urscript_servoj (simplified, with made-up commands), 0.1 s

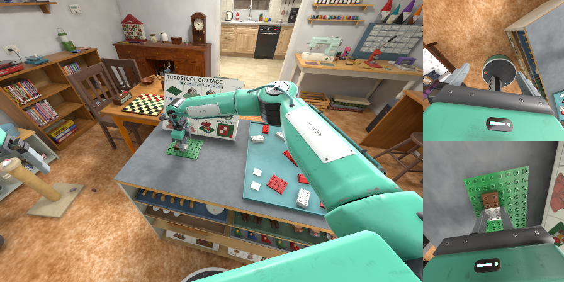R joints 94 8 -112 66 -77 72 -9, 686 1 27, 0 1 -100, 91 -42 0, 31. L joints 110 77 -86 124 107 -107 73, 416 380 264, -1 0 -100, 39 -92 0, 110. Torso joints 625. Base. Camera 134 -16 561, 71 -16 -68, -22 -98 0
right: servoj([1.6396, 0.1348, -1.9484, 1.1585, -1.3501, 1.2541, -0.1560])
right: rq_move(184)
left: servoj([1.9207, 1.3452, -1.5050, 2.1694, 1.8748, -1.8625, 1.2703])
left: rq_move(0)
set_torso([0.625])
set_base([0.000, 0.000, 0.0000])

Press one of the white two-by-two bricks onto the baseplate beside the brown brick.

right: servoj([1.6424, 0.1343, -1.9497, 1.1630, -1.3487, 1.2620, -0.1518])
right: rq_move(206)
left: servoj([1.9233, 1.3464, -1.5032, 2.1714, 1.8772, -1.8646, 1.2718])
set_base([0.000, 0.000, -0.0002])
